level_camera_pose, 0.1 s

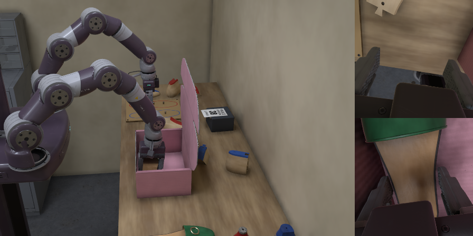R -104 912 1265, -11 99 -1, 98 11 15, 67. L -125 778 1595, 0 100 0, 12 0 -99, 94. Base. Camera 949, 0 47 88, 100 0 0
R474728566489599499598511515067 L469694649500600500512500401094 B500500500

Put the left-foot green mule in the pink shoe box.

R474730566489599499598511515045
